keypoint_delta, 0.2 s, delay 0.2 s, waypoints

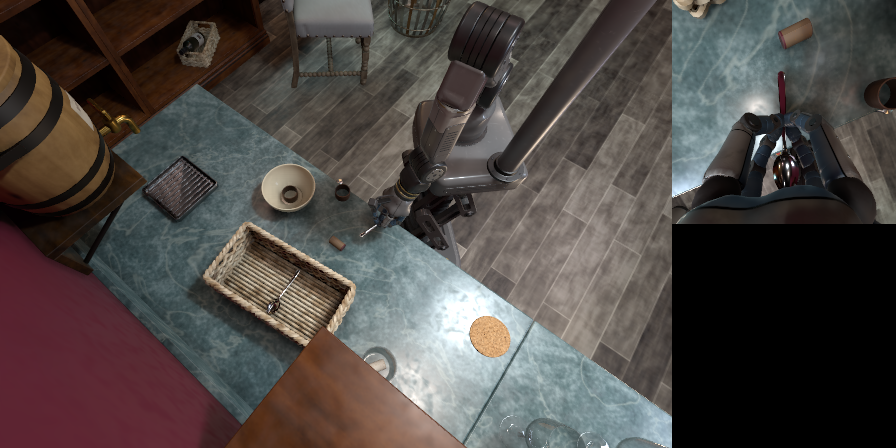R 118 874 405, -36 91 -19, 26 30 92, 3, tips 0 -6 122, 7 0 122, 0 10 122, -11 0 123. Camera 942, 0 91 41, 100 0 0

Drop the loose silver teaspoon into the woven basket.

R500495500500501504498499496t500505497i491500495m500492496r510500495
